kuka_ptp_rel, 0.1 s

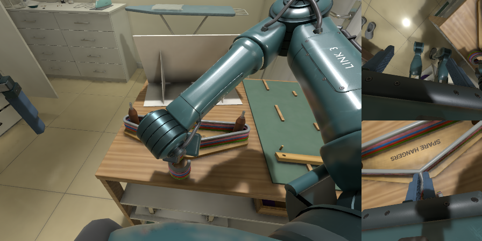R joints 108 27 -115 134 -109 96 145, 367 -152 68, 44 -36 -83, -61 -79 2, 8. L joints 123 44 -96 111 118 -97 67, 380 165 238, 0 0 -100, 0 -100 0, 110. Torso joints 259. Base. Head -24 43. Camera 105 -34 432, 67 -30 -68, -41 -91 0

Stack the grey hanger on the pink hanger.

R: PTP_REL {A1 -0.30, A2 -0.20, A3 -0.18, A4 -0.18, A5 -0.31, A6 -0.06, A7 0.14}
R: GRIP(0.3)
